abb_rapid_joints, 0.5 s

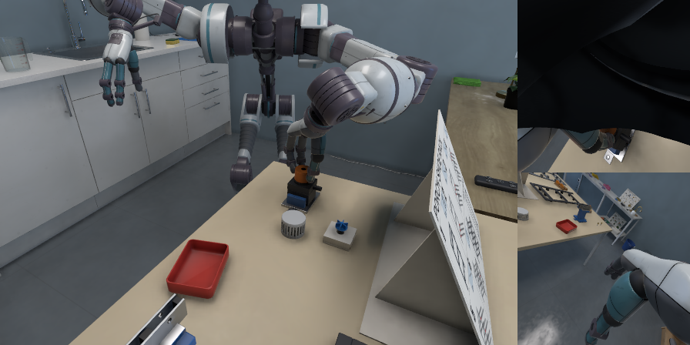R joints 37 116 4 133 82 -51 56, 593 -359 983, 0 0 -100, 100 0 0, 119, tips 21 -14 152, 30 130 154, 6 130 155. L joints 116 35 -75 76 116 -107 -102, 758 162 845, 1 -1 -100, 86 51 0, 38, tips 22 -26 153, 34 -85 155, 9 -85 155. Torso joints 277. Base. Camera 1468 124 1240, -86 -9 -50, -11 99 0
T_ROB_R: MoveAbsJ [37.3,115.6,4.5,133.4,81.9,-51.4,55.6], vmax, fine, tool0;
T_ROB_R: g_MoveTo 119.0;
T_ROB_R: Set_thumb [21.3,-13.5,151.9];
T_ROB_R: Set_index [30.0,129.6,153.6];
T_ROB_R: Set_middle [5.7,130.2,154.5];
T_ROB_L: MoveAbsJ [116.2,34.9,-75.0,76.3,116.0,-106.8,-102.0], vmax, fine, tool0;
T_ROB_L: g_MoveTo 37.8;
T_ROB_L: Set_thumb [21.8,-26.4,153.1];
T_ROB_L: Set_index [33.8,-84.7,155.2];
T_ROB_L: Set_middle [8.7,-84.6,154.9];
Set_torso [277.1];
Set_base [0.0,0.0,0.0];

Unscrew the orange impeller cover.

T_ROB_R: MoveAbsJ [37.5,115.5,4.4,133.5,81.9,-51.4,55.5], vmax, fine, tool0;
T_ROB_L: MoveAbsJ [116.6,35.1,-75.5,76.4,116.3,-106.8,-101.9], vmax, fine, tool0;
T_ROB_L: g_MoveTo 19.2;
T_ROB_L: Set_thumb [25.0,-61.3,143.7];
T_ROB_L: Set_index [31.9,-67.7,150.5];
T_ROB_L: Set_middle [7.8,-69.6,149.0];
Set_base [0.2,0.2,0.0];
